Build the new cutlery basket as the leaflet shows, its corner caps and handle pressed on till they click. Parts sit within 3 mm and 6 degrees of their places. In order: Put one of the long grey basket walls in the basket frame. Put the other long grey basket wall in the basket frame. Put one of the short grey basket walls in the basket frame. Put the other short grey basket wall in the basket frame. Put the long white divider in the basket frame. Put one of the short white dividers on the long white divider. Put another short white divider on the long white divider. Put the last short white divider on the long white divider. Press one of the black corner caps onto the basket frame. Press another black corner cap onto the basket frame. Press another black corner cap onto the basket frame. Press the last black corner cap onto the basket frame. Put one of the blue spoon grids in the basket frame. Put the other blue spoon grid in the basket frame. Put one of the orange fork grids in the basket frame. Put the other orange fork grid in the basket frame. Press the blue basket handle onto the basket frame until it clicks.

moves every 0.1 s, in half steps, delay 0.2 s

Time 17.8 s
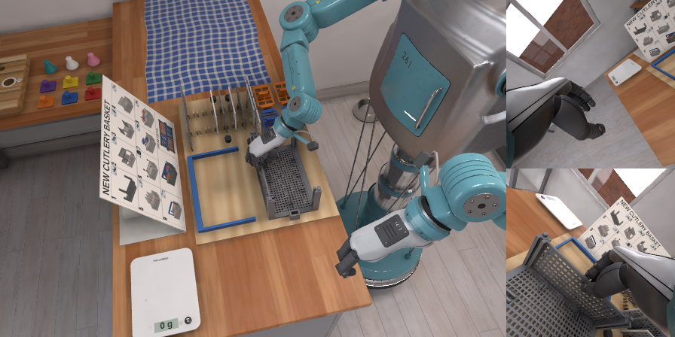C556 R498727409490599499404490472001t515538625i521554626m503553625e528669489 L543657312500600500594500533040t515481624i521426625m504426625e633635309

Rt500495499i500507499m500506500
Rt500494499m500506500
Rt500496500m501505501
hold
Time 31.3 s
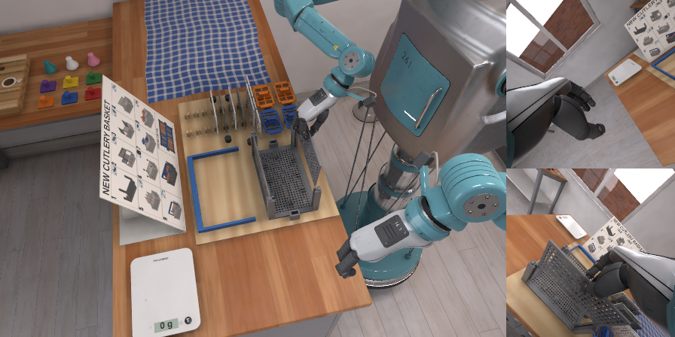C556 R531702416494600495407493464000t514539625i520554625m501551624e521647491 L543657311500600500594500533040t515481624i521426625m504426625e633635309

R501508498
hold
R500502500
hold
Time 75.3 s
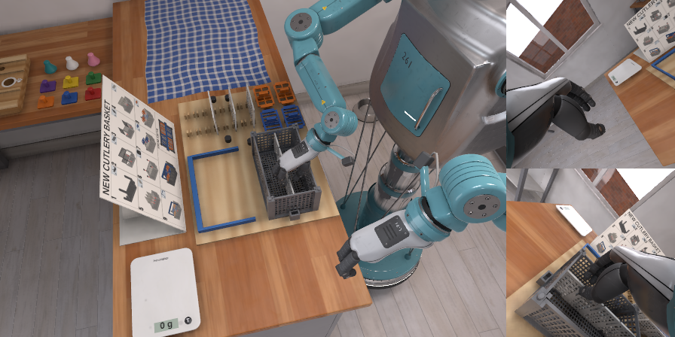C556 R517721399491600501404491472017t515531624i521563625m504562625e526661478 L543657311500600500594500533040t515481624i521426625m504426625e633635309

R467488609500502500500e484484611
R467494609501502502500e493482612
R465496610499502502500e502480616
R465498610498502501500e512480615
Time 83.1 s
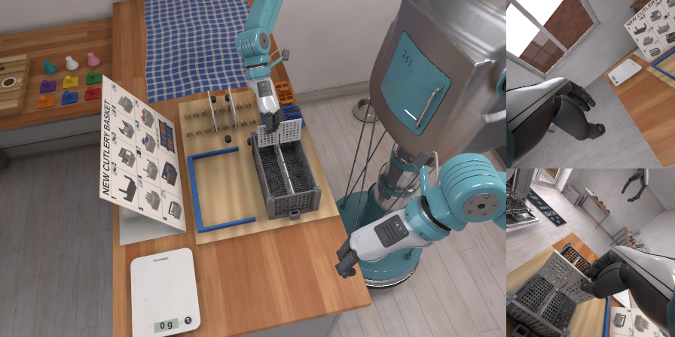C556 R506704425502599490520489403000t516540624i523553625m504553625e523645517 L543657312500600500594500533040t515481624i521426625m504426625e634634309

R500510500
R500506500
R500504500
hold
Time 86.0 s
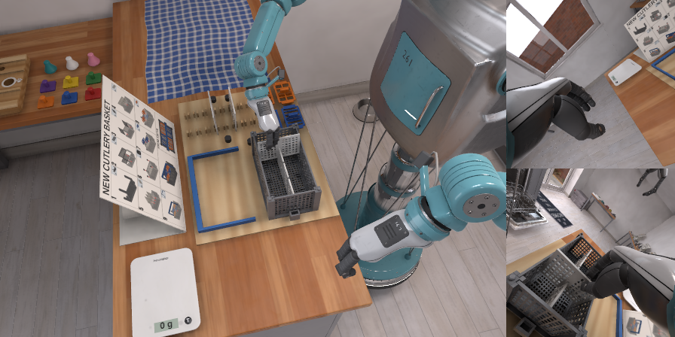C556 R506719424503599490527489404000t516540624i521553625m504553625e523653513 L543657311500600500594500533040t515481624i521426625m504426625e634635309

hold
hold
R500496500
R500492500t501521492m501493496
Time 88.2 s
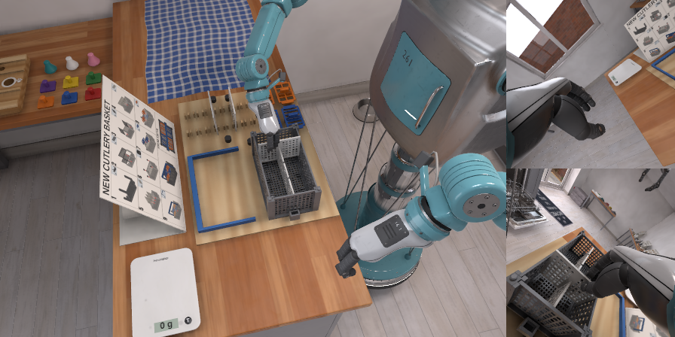C556 R506722424503600491525491404000t516540624i521553625m504553625e524655512 L543657312500600500594500533040t515481624i521426625m504426625e634634309

R500510500
R500512500
R500512500
R500510500
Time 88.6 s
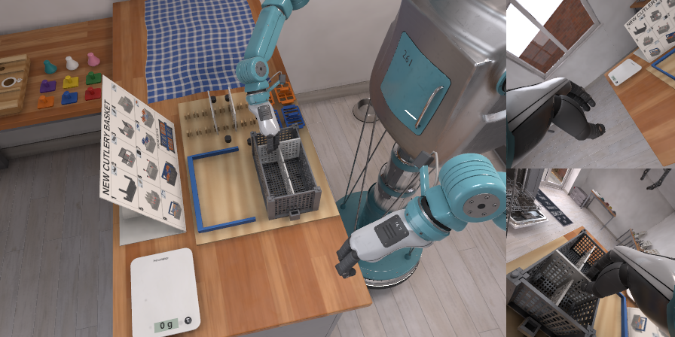C556 R506724424503600491525491404000t516540624i521553625m504553625e524656512 L543657312500600500594500533040t515481624i521426625m504426625e634634309

R500508500
hold
hold
hold
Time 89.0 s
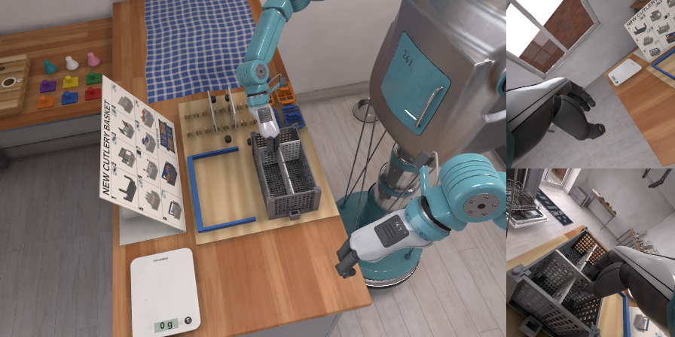C556 R506726424503600491525491404000t516540624i521553625m504553625e524657511 L543657312500600500594500533040t515481624i521426625m504426625e634634309

R500502500
R501506502501500502500
R501510502
R501512502
R500512500
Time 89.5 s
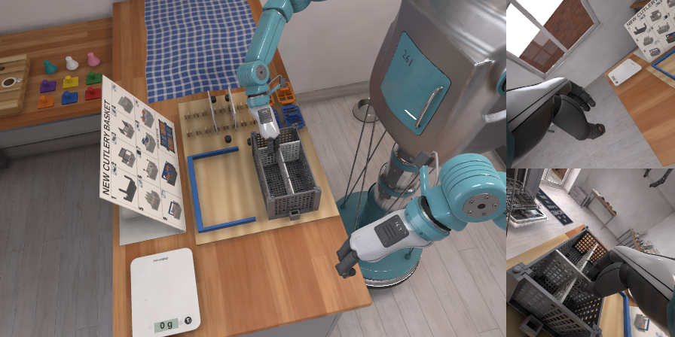C556 R506727424502600492525491404000t516540624i521553625m504553625e524658512 L543657312500600500594500533040t515481624i521426625m504426625e634634309

R500512500
R500512500
R500512500
R500508500
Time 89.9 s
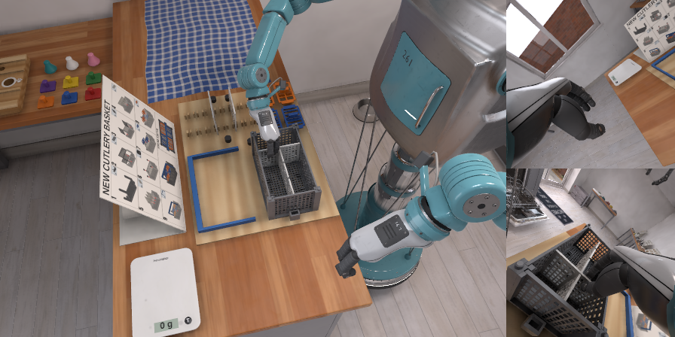C556 R506730425502600492525491404000t516540624i521553625m504553625e525659511 L543657312500600500594500533040t515481624i521426625m504426625e634634309

R501500502
hold
R500500500
hold
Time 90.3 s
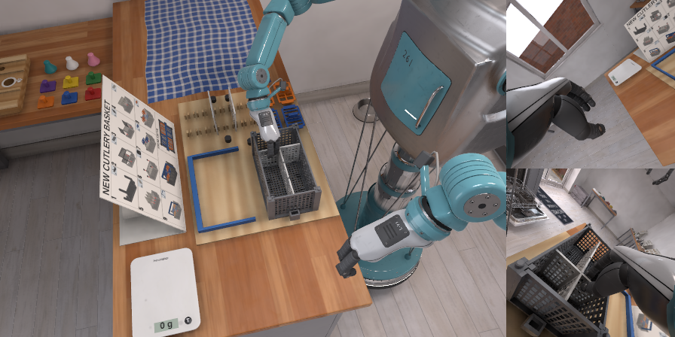C556 R506730425502600492525491404000t516540624i521553625m504553625e525659511 L543657312500600500594500533040t515481624i521426625m504426625e634634309

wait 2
Rt501513495i499492497m500496498
Rt500502500i500499500m500499500
Rt500499500i500501500m500501500
Rt500499500i500501500m500501500
Rt500498499i500502499m500502499
Rt500498500i500502500m500503500
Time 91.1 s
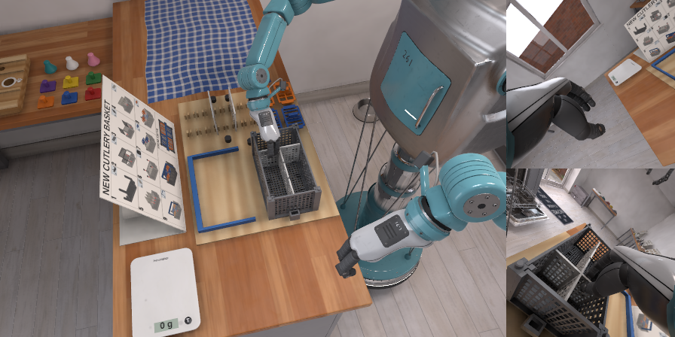C556 R506730424502600492525491404002t516538625i521555626m504554625e525659511 L543657312500600500594500533040t515481624i521426625m504426625e634634309

Rt500493500i500507500m500507500
Rm500507500
Rm500505500
hold
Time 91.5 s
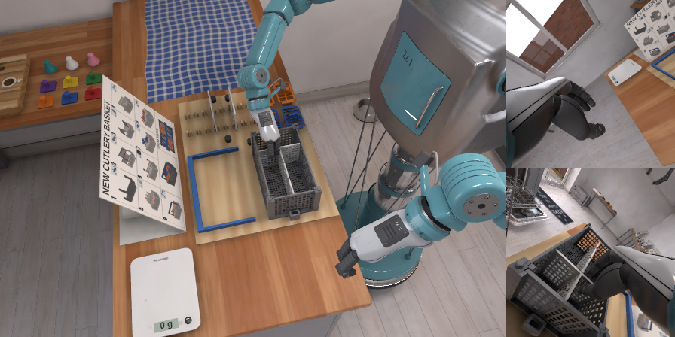C556 R506730424502600492525491404013t516532625i521561626m504561625e525659511 L543657312500600500594500533040t515481624i521426625m504426625e634634309

hold
hold
R500494500
R500478500
R495458506498506501500
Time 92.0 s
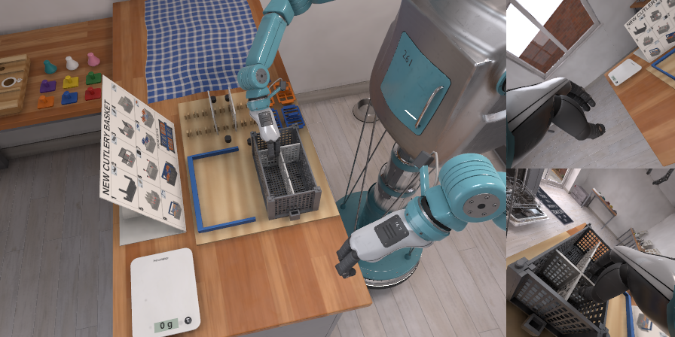C556 R506730424502600492525491404017t516531625i521562626m504563625e525659511 L543657312500600500594500533040t515481624i521426625m504426625e634634309

R485438519498516501500
R469434538500528500500
R453448559499542498500e508454562
R441468571498552499500e515460566
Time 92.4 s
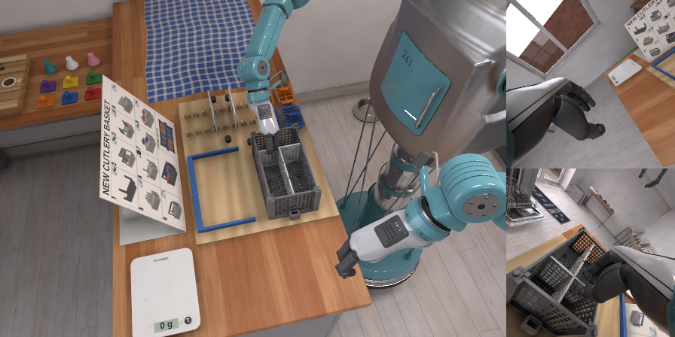C556 R504720427501600491518491402017t516531625i521562626m504563625e524652518 L543657311500600500594500533040t515481624i521426625m504426625e634634309

R440482573498556501500e517464560
R443490569498558501500
R446494565498560501500
R447498563498560501500
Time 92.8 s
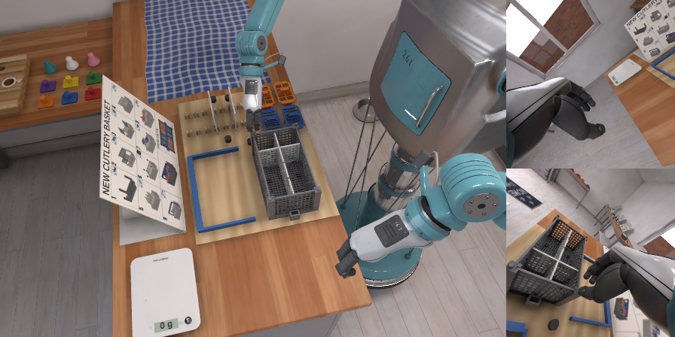C556 R492714442497599490480490403017t516531625i521562626m504563625e528644531 L543657312500600500594500533040t515481624i521426625m504426625e634634309

R447500563498560501500
R447502563498560501500
R446502565498562501500
R444506566499562502500
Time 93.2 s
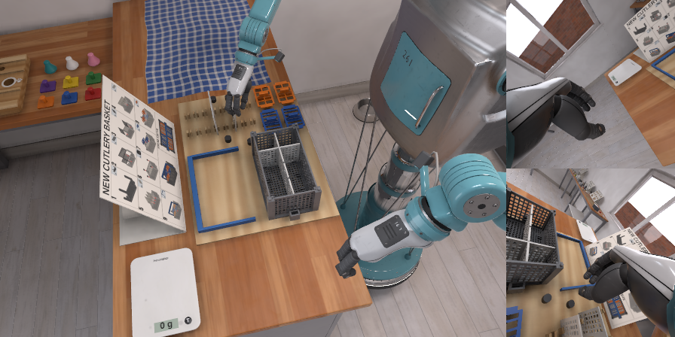C556 R480713455493599491441488420017t516531625i521562626m504563625e532643538 L543657312500600500594500533040t515481624i521426625m504426625e634634309

R441510569501560502500
R441516569501556502500
R445522564501548502500
R457530552501538502500
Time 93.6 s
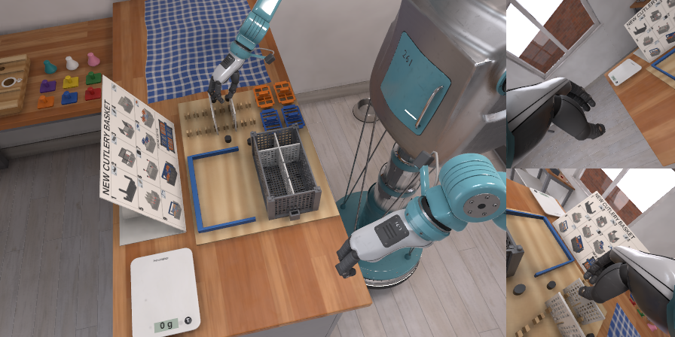C556 R468715469489599494413487453017t516531625i521562626m504563625e534647541 L543657312500600500594500533040t515481624i521426625m504426625e634634309

R471532536501526502500
R483530521500516500500
R492526509500508500500e495506491
R496520501
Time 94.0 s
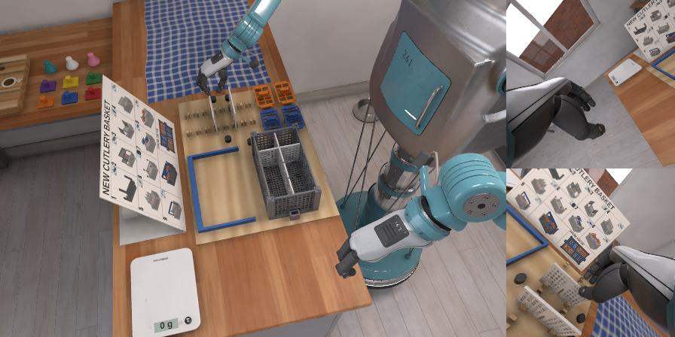C556 R460721479487599497404487476017t516531625i521562626m504563625e534651539 L543657312500600500594500533040t515481624i521426625m504426625e634634309

R498512501
R498506501
R500502500
hold
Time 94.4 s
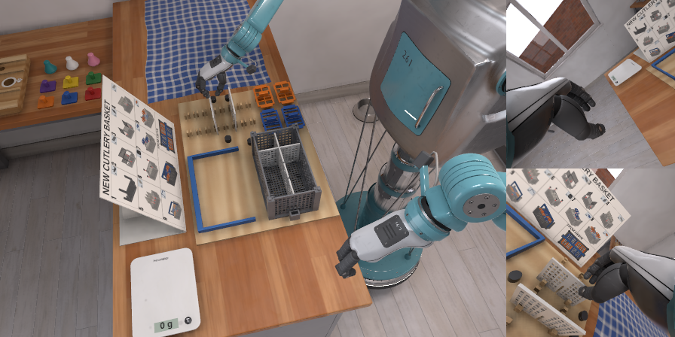C556 R459724480487599497403487478017t516531625i521562626m504563625e533652538 L543657311500600500594500533040t515481624i521426625m504426625e634635309

hold
R487506499502502491500
R479512498504504484500
R482520497502502487500
R493528498
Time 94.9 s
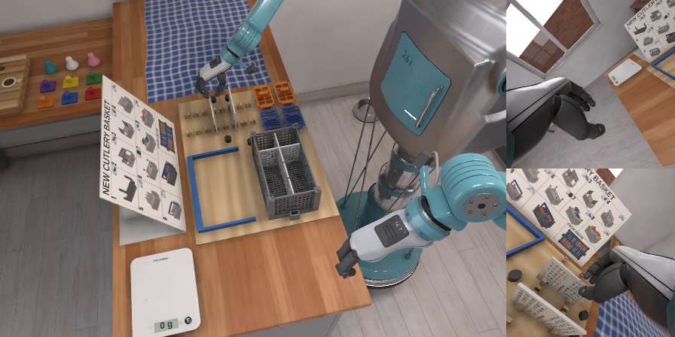C556 R458725480491600498403491479017t516531625i521562626m504563625e531652535 L543656312500600500594500533040t515481624i521426625m504426625e634635309

R498526501
R498520501
R498512501
R499508498t500504500i500496500m500498500
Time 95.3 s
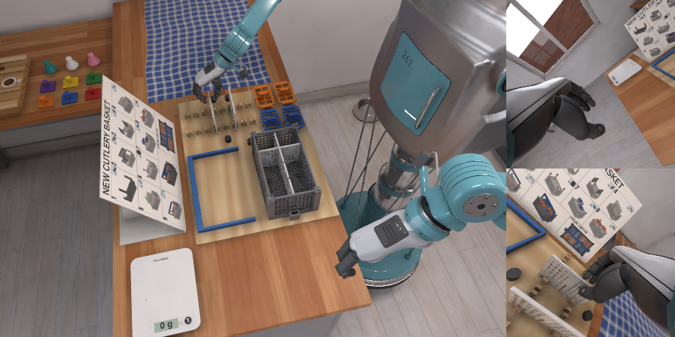C556 R456730480495600499402495479017t516531625i521562626m504563625e530654532 L543657312500600500594500533040t515481624i521426625m504426625e634635309

R500504500t500506500i500494500m500495500
Rt500506500i500494500
Rt499506500i500494500m500495500
Rt499505500i500494500m500495500
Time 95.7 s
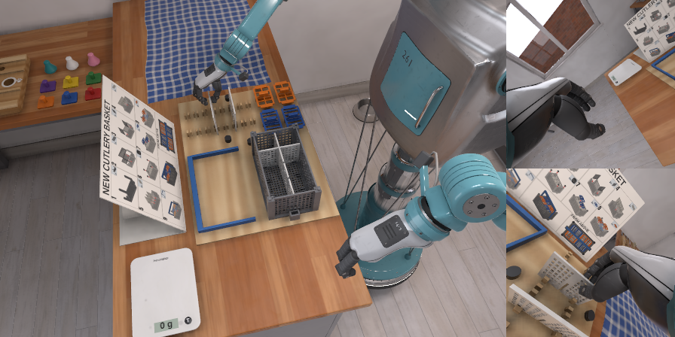C556 R456732480495600499402495479009t516535625i521558626m504560625e530654531 L543657311500600500594500533040t515481624i521426625m504426625e634635309

Rt500505500i500494500m500495500
Rt500501499i500498499m500495500
Rt501507498i499495498m500499499
Rt501515495i499490496m500498498
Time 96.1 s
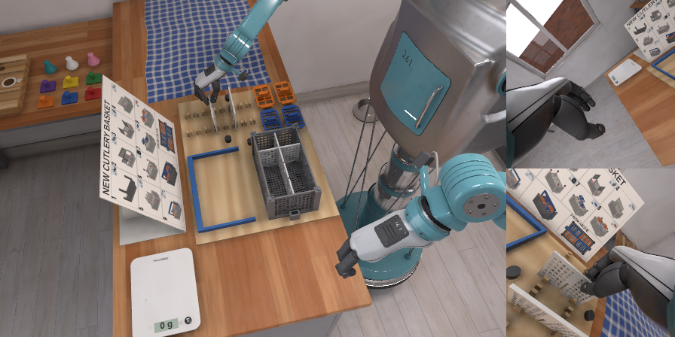C556 R456732480495600499402495479001t515538625i522554627m504554626e530654531 L543657311500600500594500533040t515481624i521426625m504426625e634635309

Rt502523491i499486494m500496497
Rt502523491i499484494m500494497
Ri498484493
R499498498m501494497
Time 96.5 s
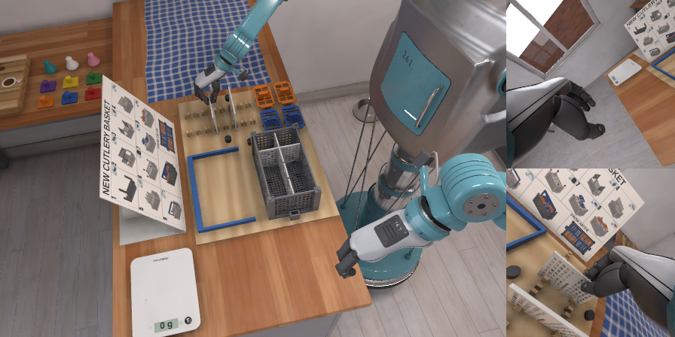C556 R456732480495600499402495479000t515540625i523553626m504554625e530654531 L543657312500600500594500533040t515481624i521426625m504426625e634635309

R499482498
R501462498500498500500
R503434497500492500500
R508414491500482500500e503454524
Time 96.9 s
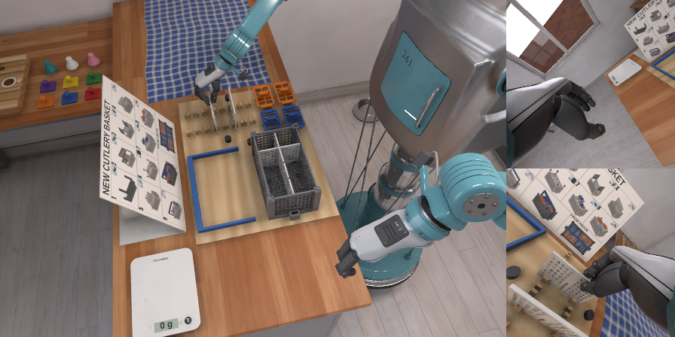C556 R456729480495600499402495479000t516539625i525552626m504554625e530653533 L543657312500600500594500533040t515481624i521426625m504426625e634635309

R517406479500472500500e505450526
R529410463500464500500e506456521
R541420447500456500500
R548432436498452501500
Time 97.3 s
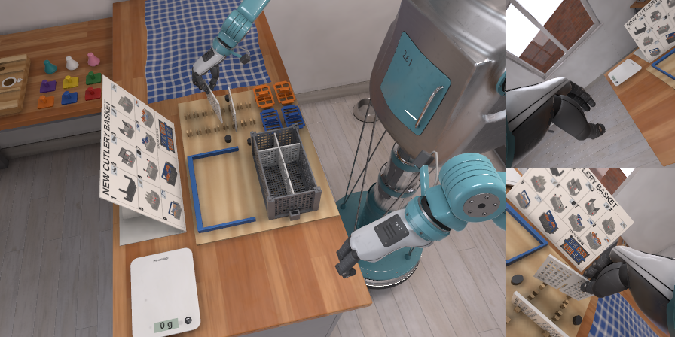C556 R459712476495600498407494465000t515539625i525551625m505555625e531643538 L543657312500600500594500533040t515481624i521426625m504426625e634635309

R555446430498448501500
R559458423498444501500t503523491
R562468418500442500500
R562474418498442501500e485490475
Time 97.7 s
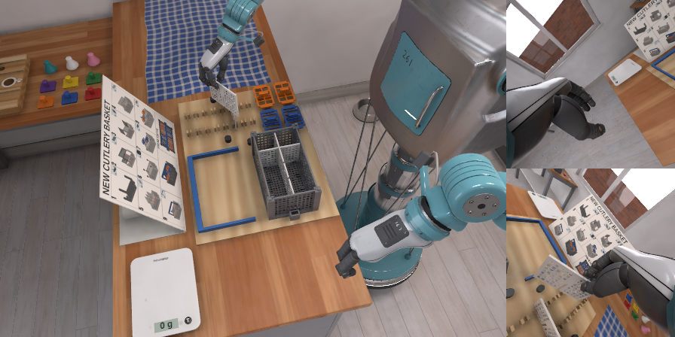C556 R469698463495600496425493434000t515539625i525551625m505555625e531639538 L543657312500600500594500533040t515481624i521426625m504426625e634634309

R564482417498440501500
R564488417498440499500
R563492415499444498500
R563494415500446500500
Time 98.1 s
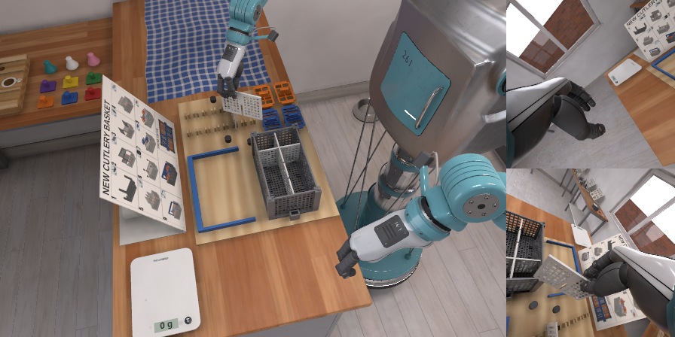C556 R483693445496600493460492409000t516539625i525551625m505555625e528639531 L543657312500600500594500533040t515481624i521426625m504426625e633635309

R565498415498450501500
R562498418498454499500e479508435
R558500425498462499500e484506438
R550500436500470500500t504523490i495485493m500492496e488504443
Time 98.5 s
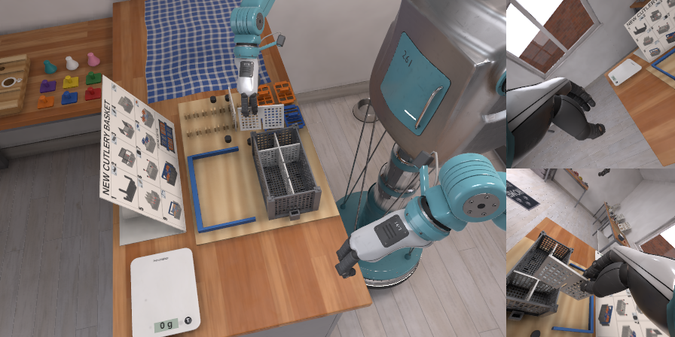C556 R496692427499600491497491400000t516539625i525551625m505555625e523641519 L543657311500600500594500533040t515481624i521426625m504426625e633635309

R539500449500478500500e491504455
R528500461500486500500
R519502474498492501500i492486493
R512504484
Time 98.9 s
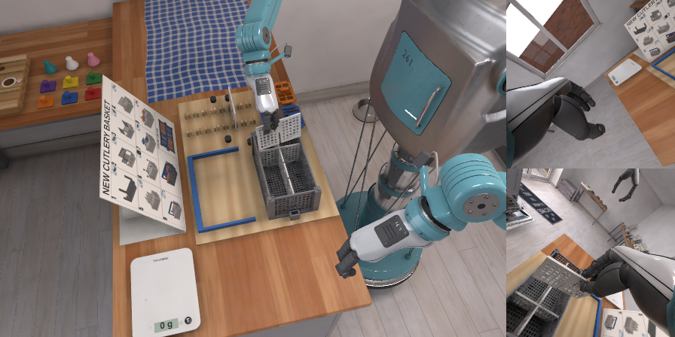C556 R506692414501600491517491402000t516538625i527549625m504555625e521642508 L543657311500600500594500533040t515481624i521426625m504426625e634635309

R508506491499498498500
R503506497t505524490i497486494
R499504498500500500500
hold
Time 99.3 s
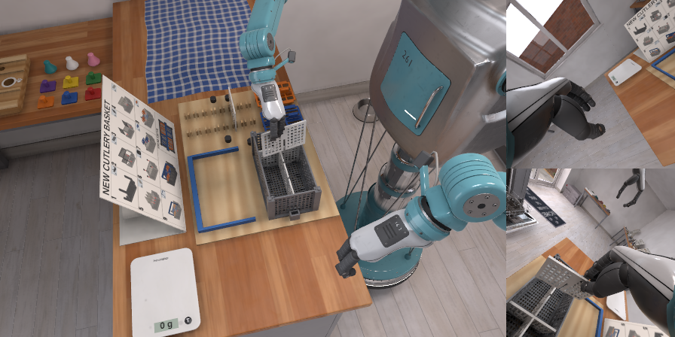C556 R509693411502600491520491402000t515539625i522551625m504554625e521643506 L543657312500600500594500533040t515481624i521426625m504426625e633635309

Ri493485492
hold
hold
R500514500502508501500t506524490i497486494
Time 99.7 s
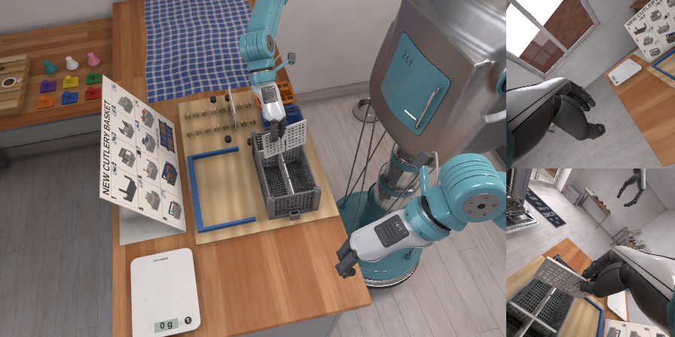C556 R509694411502600491520491402000t515539625i524550625m504555625e521643506 L543657312500600500594500533040t515481624i521426625m504426625e633635309

R500530500505516503500
R499540498507520502500i499487494
R499542498505522503500
R499536498505518503500
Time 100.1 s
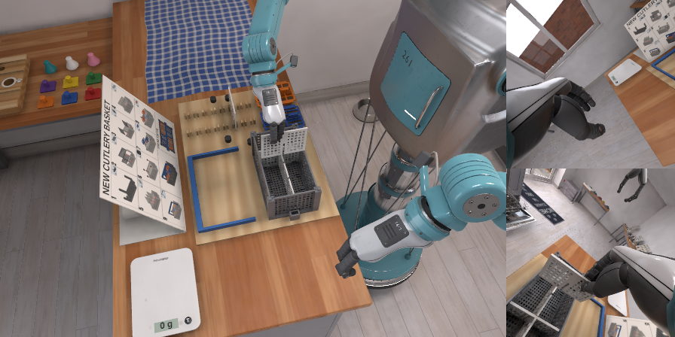C556 R509698411500600493513493401000t515539625i520552626m504554624e521643506 L543657312500600500594500533040t515481624i521426625m504426625e633635309

R500526500503510503500i498485493
R500518500
R500514500500502500500
R500512500
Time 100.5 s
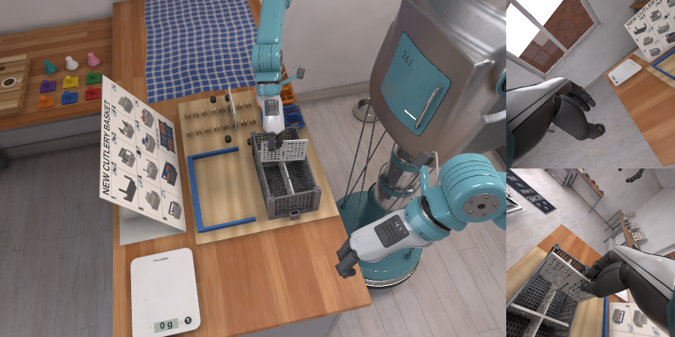C556 R508705411498600496502496400000t516539625i522552626m504554624e521644505 L543657311500600500594500533040t515481624i521426625m504426625e633635309

R500508500
R500506500
hold
hold
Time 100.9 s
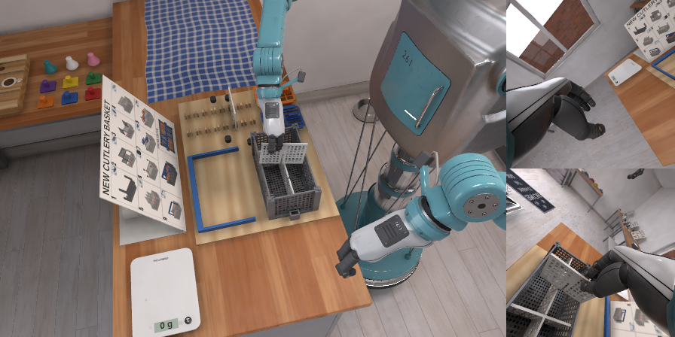C556 R508706411498600496502496400000t516539625i522552626m504553624e521645505 L543657312500600500594500533040t515481624i521426625m504426625e633635309

R500494500e499490496
R500486500
R500484500
R500486500
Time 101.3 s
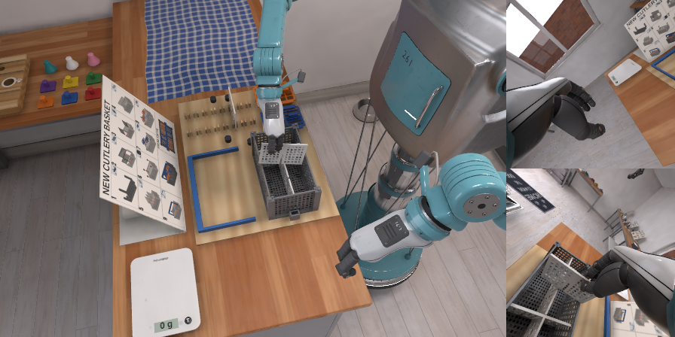C556 R508705411498600497502497400000t516539625i522552626m504553624e521643505 L543656312500600500594500533040t515481624i521426625m504426625e634634309

R498488501
R498492501
hold
hold
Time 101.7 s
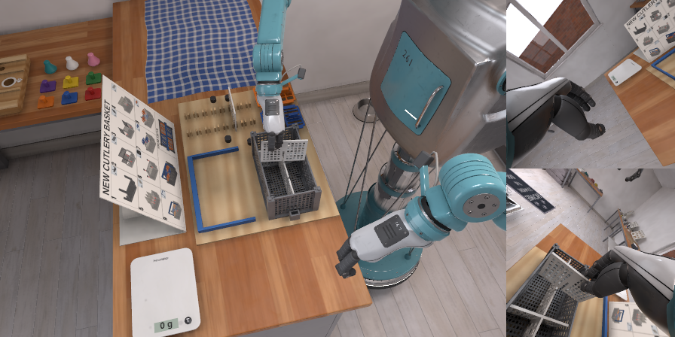C556 R508703411498600496502496400000t516539625i522552626m504554624e520642505 L543657312500600500594500533040t515481624i521426625m504426625e634634309

hold
R500504500501488496500
R500506500502478493500
R500508500502476491500
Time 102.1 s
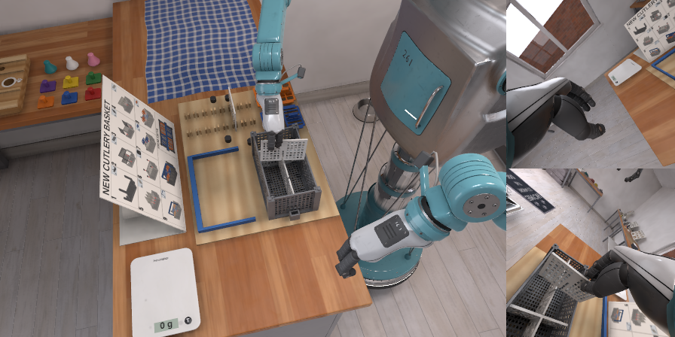C556 R508703411499600497505497400000t516539625i522552626m504553624e521643505 L543657312500600500594500533040t515481624i521426625m504426625e634634309

R500508500500482494500
R500510500499490496500
R500512500
R500512500
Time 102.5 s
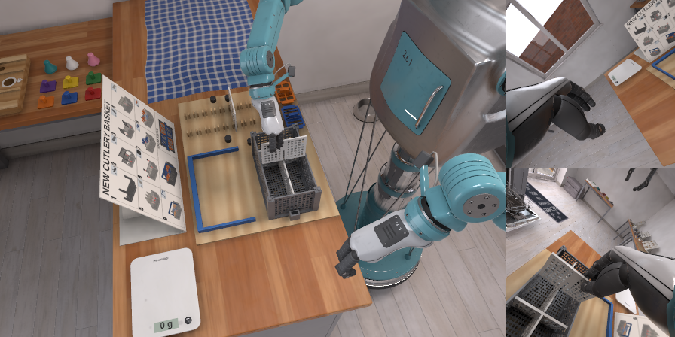C556 R508705411504600497518497402000t516539625i522552626m504553624e521647502 L543657311500600500594500533040t515481624i521426625m504426625e634634309

R500508500
R500504500
R500502500
Ri497484493m501494497
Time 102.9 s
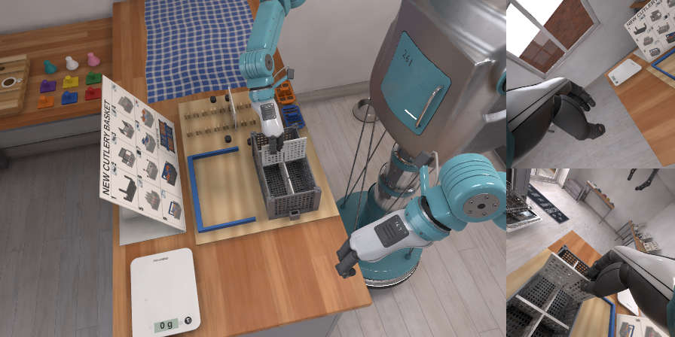C556 R508707411504600497518496402000t516539625i522552626m504553624e521648502 L543657312500600500594500533040t515481624i521426625m504426625e634634309

hold
hold
R500514500t505524490i499485494m500495498
R500530500
R500538500
